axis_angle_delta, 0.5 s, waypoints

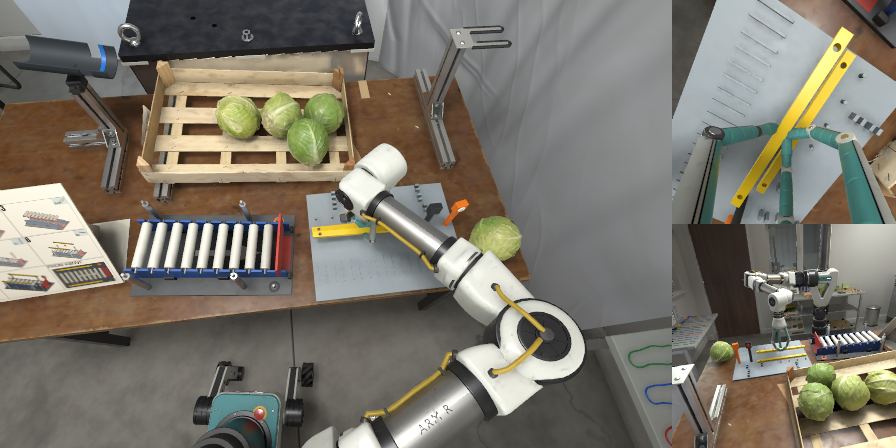R 584 -358 59, 0 0 -100, 99 15 0, 10, tips 0 -16 198, 4 8 196, -6 8 196. Base. Camera 227 -263 868, 41 -2 -91, 3 -100 3

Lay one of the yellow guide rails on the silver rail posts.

position: 0.2 2.6 7.9; rotation: 0.08 0.50 -0.86 1.3; gripper: 0.0; thumb: 0.0 1.8 -0.6; index: -1.3 -1.3 -0.7; middle: 1.3 -1.2 -0.7
